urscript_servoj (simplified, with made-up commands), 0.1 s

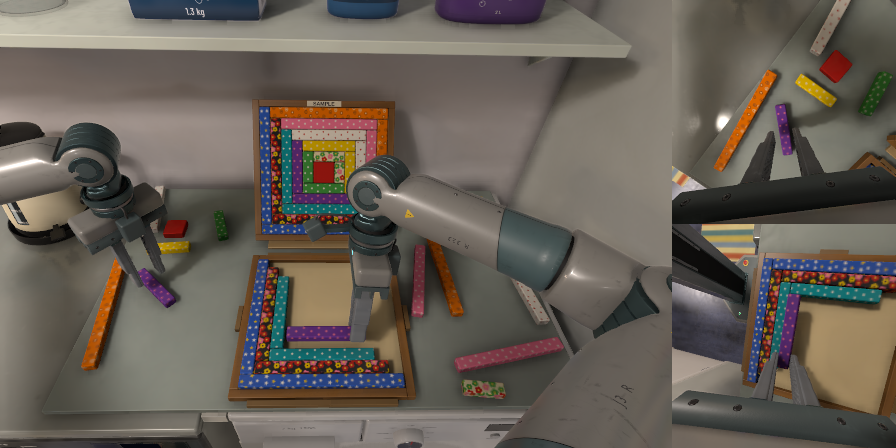R joints 75 57 -78 116 -84 97 -32, 474 -295 918, -24 7 -97, 97 2 -24, 21. L joints 77 26 -79 102 80 -97 122, 590 88 916, 0 0 -100, 75 -66 0, 33. Torso joints 706. Base. Camera 129 -243 1492, 72 -2 -70, -1 -100 2
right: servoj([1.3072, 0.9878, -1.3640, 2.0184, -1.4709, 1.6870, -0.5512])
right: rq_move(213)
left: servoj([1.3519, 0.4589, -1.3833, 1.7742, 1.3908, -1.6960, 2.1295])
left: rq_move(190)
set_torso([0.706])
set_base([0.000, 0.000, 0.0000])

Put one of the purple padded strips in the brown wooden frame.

right: servoj([1.2909, 0.9806, -1.3712, 2.0087, -1.4894, 1.6730, -0.5565])
right: rq_move(236)
left: servoj([1.3381, 0.4589, -1.3903, 1.7703, 1.3760, -1.6847, 2.1253])
set_base([0.000, 0.000, -0.0002])
